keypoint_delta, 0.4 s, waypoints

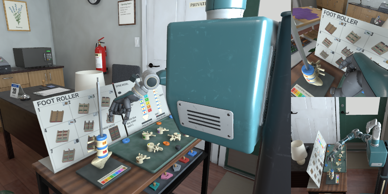R -121 331 830, -22 90 -38, -87 0 49, 35, tips 15 12 124, 15 81 126, 7 44 74, -10 42 62, -22 40 58. Base. Camera 522, 0 27 96, 100 1 0

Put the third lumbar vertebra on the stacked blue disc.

R589545508436499521480500564t500500500i500499500m500500500r500499502l500499501 B500500500
